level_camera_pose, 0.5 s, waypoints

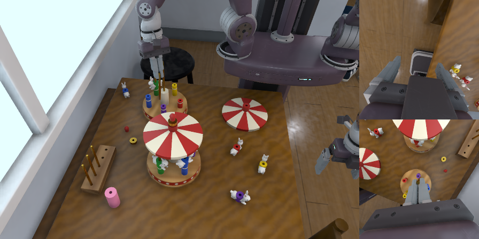R -75 592 773, 11 97 -24, -91 -1 -42, 7. L 469 702 446, 0 100 0, -99 0 16, 94. Base. Camera 829, 0 73 68, 100 0 0
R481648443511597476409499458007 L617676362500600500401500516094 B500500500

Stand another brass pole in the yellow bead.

R495645459515597480421500439000
